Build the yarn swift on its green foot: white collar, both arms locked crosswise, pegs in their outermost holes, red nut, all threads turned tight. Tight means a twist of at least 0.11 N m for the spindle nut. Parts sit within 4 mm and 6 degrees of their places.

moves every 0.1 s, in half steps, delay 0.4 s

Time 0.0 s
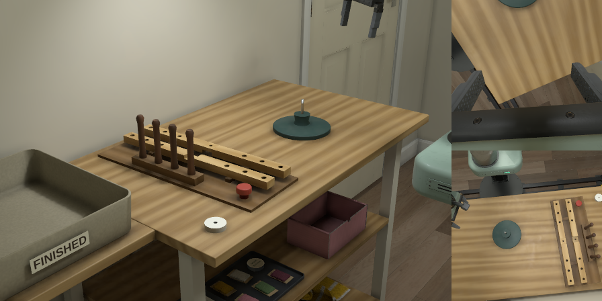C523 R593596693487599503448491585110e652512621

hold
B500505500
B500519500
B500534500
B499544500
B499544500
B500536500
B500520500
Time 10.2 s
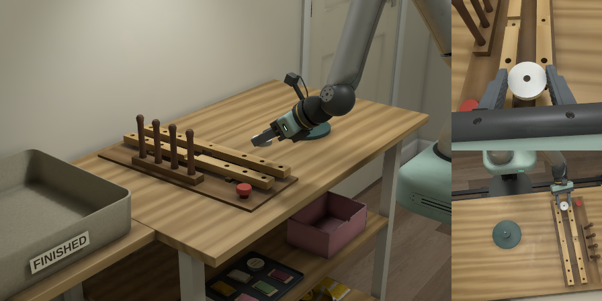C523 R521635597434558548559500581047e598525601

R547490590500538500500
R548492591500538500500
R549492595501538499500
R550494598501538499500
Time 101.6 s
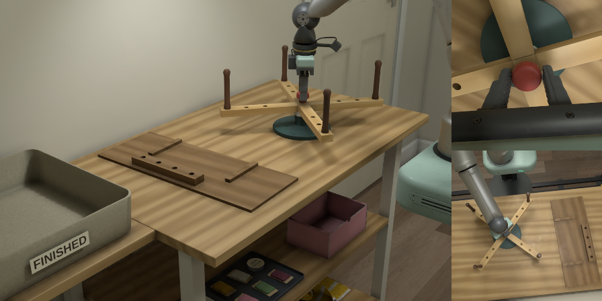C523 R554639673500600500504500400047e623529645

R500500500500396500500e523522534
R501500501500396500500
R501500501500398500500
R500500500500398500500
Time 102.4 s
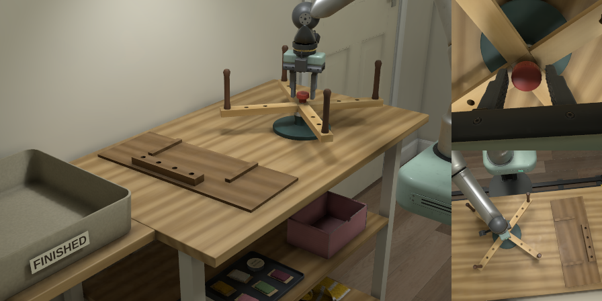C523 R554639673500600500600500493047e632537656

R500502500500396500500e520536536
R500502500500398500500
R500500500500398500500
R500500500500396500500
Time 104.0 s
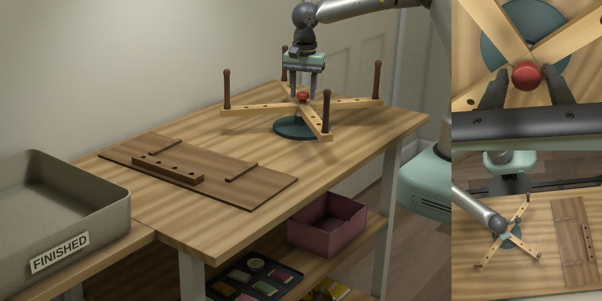C523 R554639673500600500401500516047e643568680

R500500500500430500500
R499500499500460500500
hold
hold
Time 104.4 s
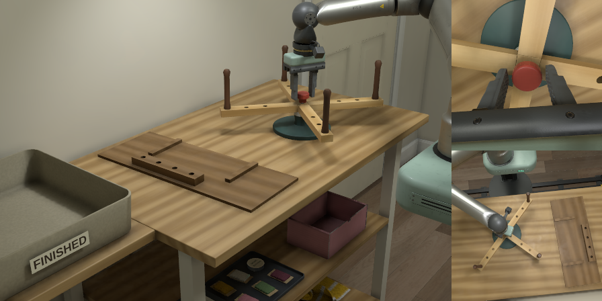C523 R554639673500600500416500445047e644575683

hold
R500500500500516500484
R500500500500536500500
R500500500500566500500e498482493
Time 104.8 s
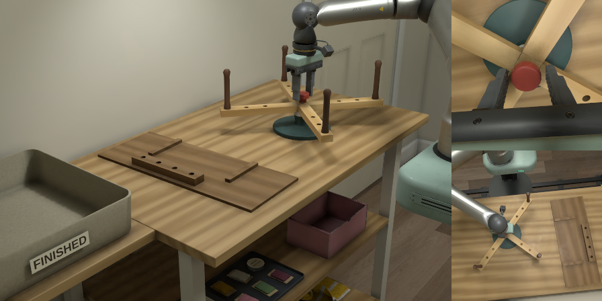C523 R553639672500600500427500431047e643576684

R500500500500590500500
R500500500500602500500e497472489
R500500500500606500500
R500500500500606500500
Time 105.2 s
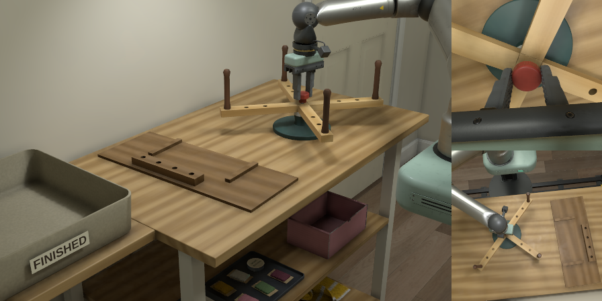C523 R554639673500600500407500462035e643574683

R500500500500604500500
R500500500500604500500e494468483
R500500500500606500500
R500500500500604500500
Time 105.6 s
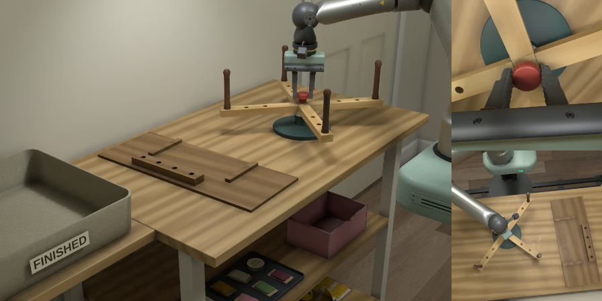C523 R554639673500600500405500530035e643566680

R500500500500604500500
R500500500500604500500e490466479
R500500500500604500500
R500500500500606500500
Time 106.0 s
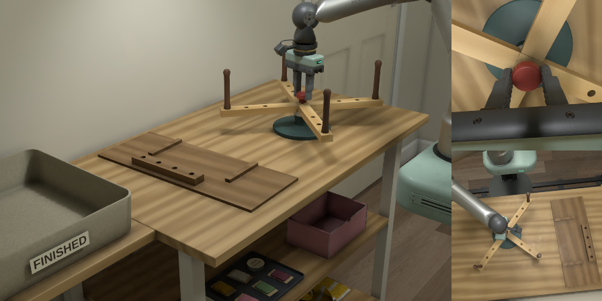C523 R554639673500600500463500593035e642558675

R500500500499606499500
R500500500499604499500
R500500500500604500500e484468473
R500500500500606500500
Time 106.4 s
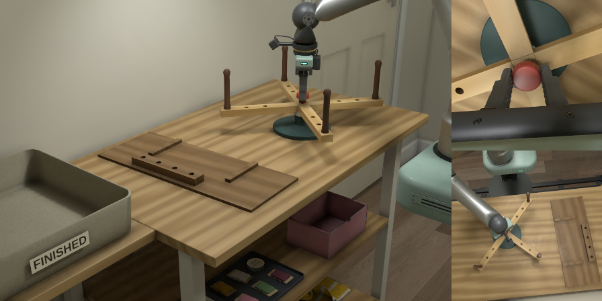C523 R554639673500600500532500595035e639550670

R500500500500604500500
R500500500500604500500
R500500500500604500500
R500500500500604500500e480476469
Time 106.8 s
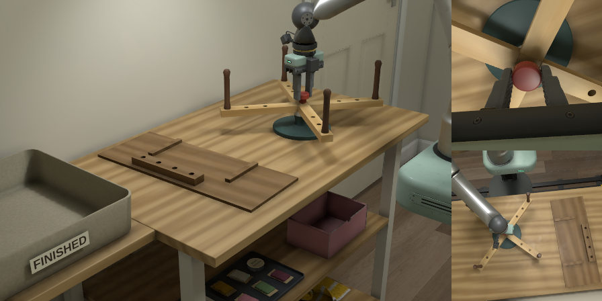C523 R554639673500600500590500543035e635543663

R500500500500604500500
R500500500500606500500
R500500500501602499500
R500500500501588499500
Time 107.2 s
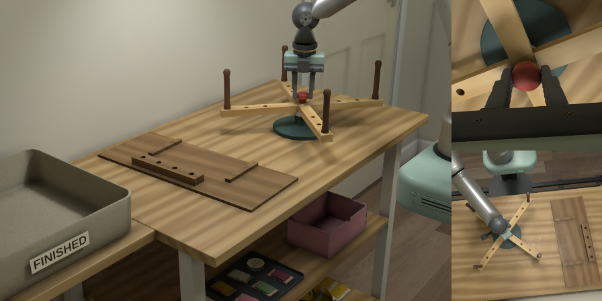C523 R554639673500600500594500467035e631536656

R500500500500570500500
R500500500500540500500
R500500500500514500500
hold
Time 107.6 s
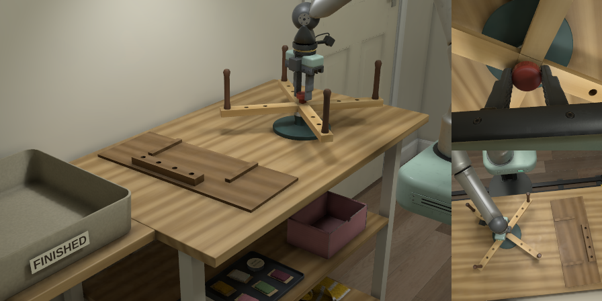C523 R554639673500600500546500411035e626531648

hold
R500500500500484500512
R500500500500462500500e512510517
R500500500500434500500
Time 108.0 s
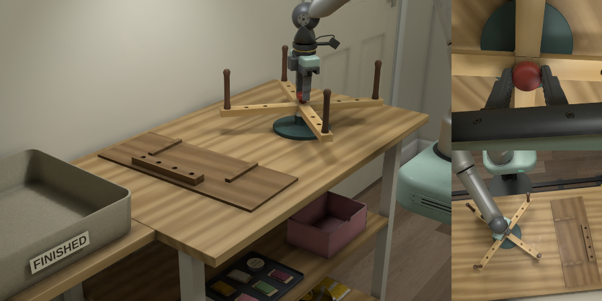C523 R554639673500600500529500404035e625531647

R500500500500410500500
R499500499500398500500
R500502500500396500500
R500500500500394500500e525528538
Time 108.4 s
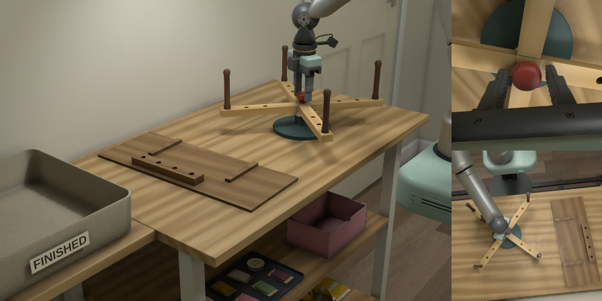C523 R554639673500600500555500416047e627532650

R500500500500394500500
R500500503500396500500
R500500500500396500500
R500500500500396500500
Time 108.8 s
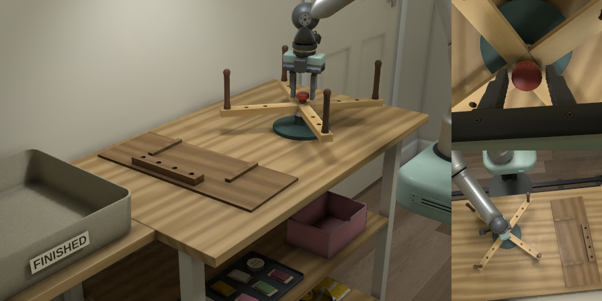C523 R554639672500600500598500480047e632537657

R500502500500396500500e519538535
R500502500500396500500
R500500500500396500500
R499500499500394500500
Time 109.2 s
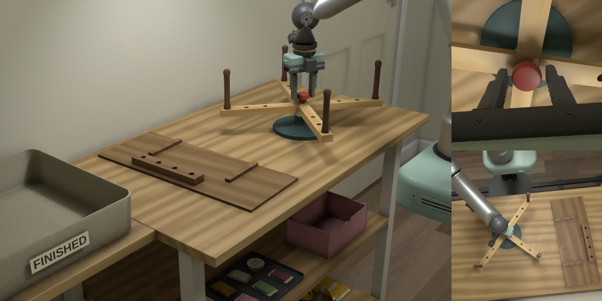C523 R554639673500600500583500556047e636544664

R500500500500396500500e513542530
R500500500500396500500
R500500500500396500500
R500502500499396499500
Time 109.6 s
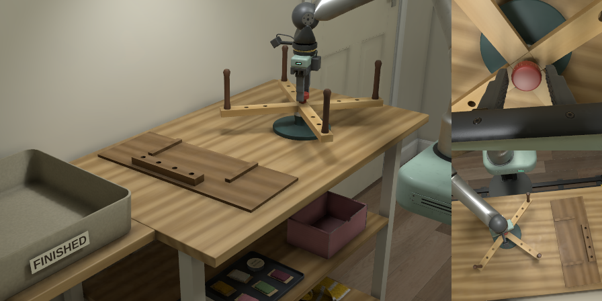C523 R553639673500600500508500600047e639552671

R500502500499396499500e507542524
R500500500500396500500
R500500500500394500500
R500500500500396500500e503538517
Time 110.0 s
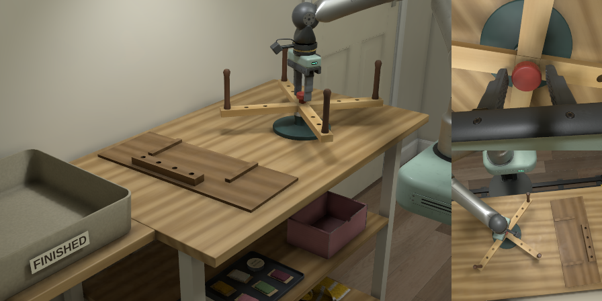C523 R553639673500600500435500576047e642560676

R500500500500396500500
R500500500500396500500
R500500500500398500500e502532513
R500502500500410500500
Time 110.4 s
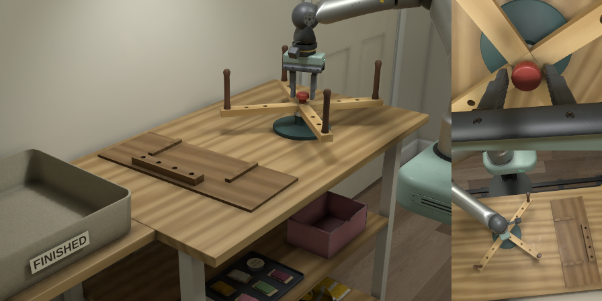C523 R553639673500600500401500517047e643569681

R501502499500428500500
R499500499500460500500
R500500500
R500500500500498500500
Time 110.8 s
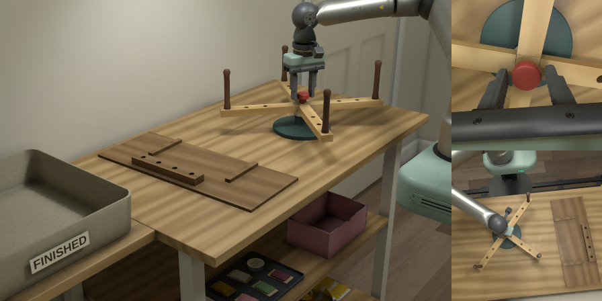C523 R554639673500600500416500445047e643575683

hold
hold
R500500500500516500484
R500500500500538500500e499496499
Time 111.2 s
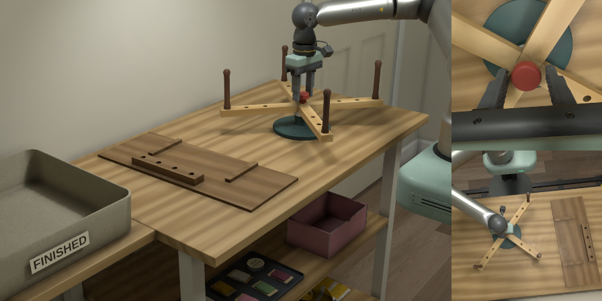C523 R554639673500600500428500431047e643577684

R500500500500566500500
R500500500500590500500
R500500500500602500500
R500500500500606500500e496470487
R500500500500604500500
